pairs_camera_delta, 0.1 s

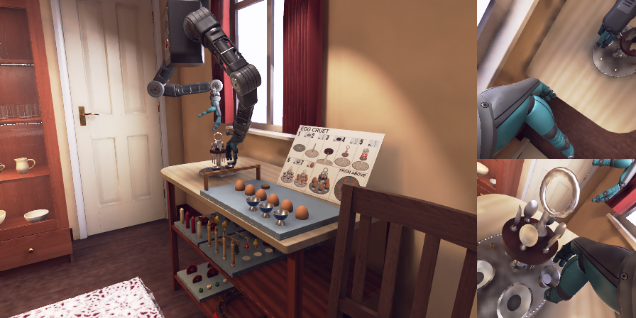R -34 1 1738, 1 98 21, -42 -18 89, 59, tips 15 10 125, 24 84 126, 6 83 125, -10 40 65. L -188 -221 1954, -69 72 6, -71 -64 -29, 96, tips 15 12 123, 21 -106 124, 4 -106 125, -13 -107 122. Base. Camera 436, -1 -98 -21

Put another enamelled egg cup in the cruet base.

R: position x=+13 y=-27 z=-19 rotation rx=-0.3 ry=-5.9 rz=-1.2 grip=+1 thumb thumb_x=+0 thumb_y=+0 thumb_z=+0 index index_x=+0 index_y=+0 index_z=+0 middle middle_x=+0 middle_y=+1 middle_z=+0 ring ring_x=+0 ring_y=+0 ring_z=+0 | L: position x=+0 y=+0 z=+0 thumb thumb_x=+0 thumb_y=+0 thumb_z=+0 index index_x=+0 index_y=+0 index_z=+0 middle middle_x=+0 middle_y=+0 middle_z=+0 ring ring_x=+0 ring_y=+0 ring_z=+0 | base forward=+0 left=+0 turn_left=+0.0
